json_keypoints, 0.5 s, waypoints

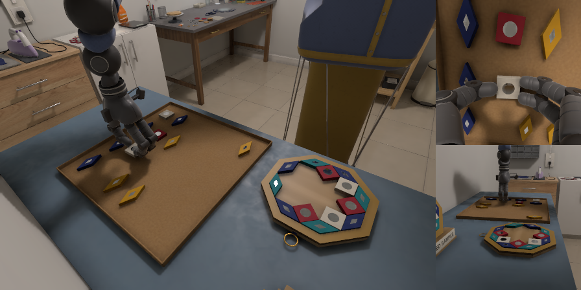R 762 -499 25, 0 -1 -100, 10 99 -1, 33, tips 0 -29 158, 15 27 160, -15 27 160. Camera 1103 -27 461, -67 -38 -64, -46 89 -5
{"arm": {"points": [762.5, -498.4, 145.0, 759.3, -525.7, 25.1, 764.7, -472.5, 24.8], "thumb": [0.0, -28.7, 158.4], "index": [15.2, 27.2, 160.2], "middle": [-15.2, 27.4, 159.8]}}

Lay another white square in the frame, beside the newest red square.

{"arm": {"points": [737.3, -404.0, 165.2, 734.7, -424.1, 45.3, 739.0, -385.9, 45.0], "thumb": [0.0, -22.2, 156.1], "index": [15.2, 21.6, 157.7], "middle": [-15.2, 22.8, 158.9]}}
